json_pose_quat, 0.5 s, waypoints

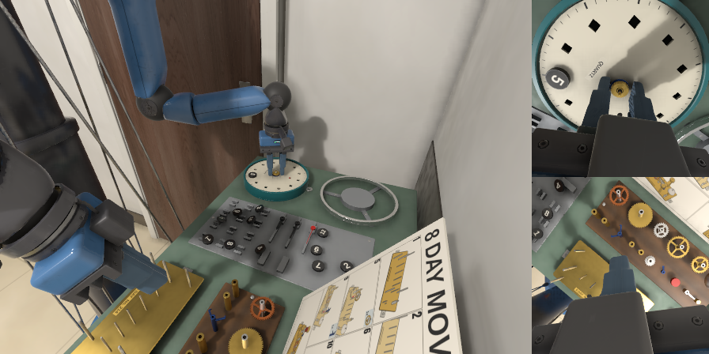R 345 -219 189, 34 31 -89, 67 -74 0, 0. L 369 290 42, 0 0 -100, 94 35 0, 25. Base. Camera 544 -371 477, -25 79 -56, 96 29 -2
{"right": {"position": [0.345, -0.219, 0.189], "rotation": [0.084, -0.907, -0.349, -0.218], "gripper": 0.000}, "left": {"position": [0.369, 0.290, 0.042], "rotation": [0.000, -0.570, -0.822, 0.002], "gripper": 0.025}, "base": [0.000, 0.000, 0.000]}

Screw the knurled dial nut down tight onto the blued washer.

{"right": {"position": [0.346, -0.219, 0.189]}, "left": {"position": [0.369, 0.290, 0.041], "rotation": [0.002, -0.099, -0.995, 0.000]}}
